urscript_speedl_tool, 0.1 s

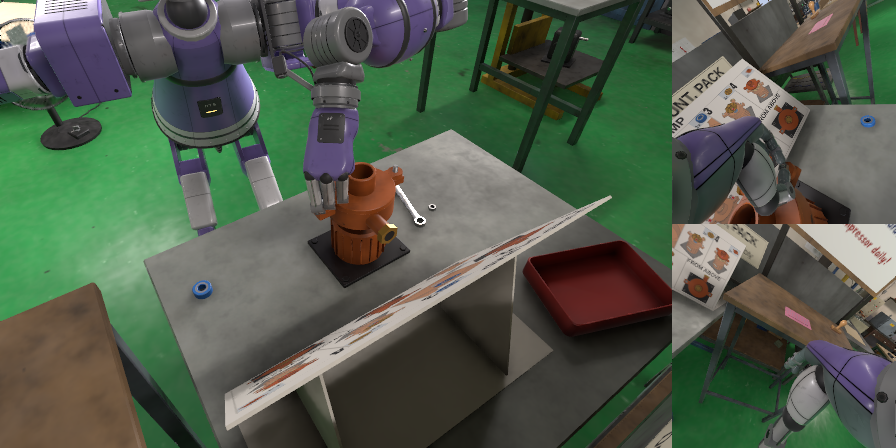R -569 333 357, 0 100 0, 36 0 -93, 96, tips 15 -12 123, 21 106 124, 4 106 125, -13 107 122. L -25 407 443, 0 100 0, 9 0 100, 2, tips 18 -34 106, 19 -58 108, 6 -43 70, -10 -40 62. Base. Camera 550, -1 71 70, 100 2 0

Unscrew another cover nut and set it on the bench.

speedl(in_tool([0.000, 0.000, 0.000, 0.00, 0.00, 0.00]), a=5) # right
rq_move(0) # right
set_thumb([0.000, 0.000, 0.000]) # right
set_index([0.000, 0.000, 0.000]) # right
set_middle([0.000, 0.000, 0.000]) # right
set_ring([0.000, 0.000, 0.000]) # right
speedl(in_tool([-0.004, 0.004, -0.004, -0.01, 0.01, -2.17]), a=5) # left
rq_move(255) # left
set_thumb([0.000, 0.000, 0.000]) # left
set_index([0.000, 0.000, 0.000]) # left
set_middle([0.000, -0.001, -0.017]) # left
set_ring([0.000, -0.005, -0.013]) # left
set_base([0.000, 0.000, 0.00])
